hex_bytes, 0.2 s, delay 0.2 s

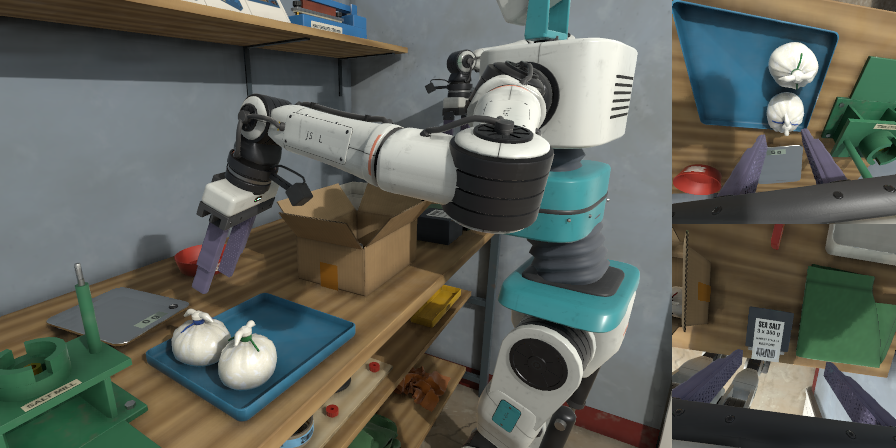R 348 158 1223, 0 100 0, 57 0 82, 128. L -196 251 597, -41 90 15, -34 0 -94, 54. Base. Camera 400, -1 28 96, 100 3 0

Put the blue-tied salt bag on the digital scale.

8008008008008008000007E984696D8667F98D0931800800800
